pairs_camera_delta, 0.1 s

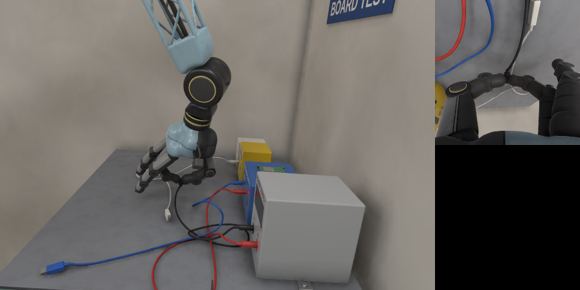R -93 89 822, -27 78 57, -95 -13 -27, 3, tips 0 -15 158, 30 95 176, 0 11 161, -30 96 176. Camera 378, 7 -95 -29

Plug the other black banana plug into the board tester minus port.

position x=+3 y=-1 z=-4 rotation rx=+1.1 ry=+3.3 rz=+2.3 grip=-3 thumb thumb_x=+0 thumb_y=+12 thumb_z=-7 index index_x=+0 index_y=+0 index_z=+0 middle middle_x=+0 middle_y=-19 middle_z=-11 ring ring_x=+0 ring_y=+0 ring_z=+0
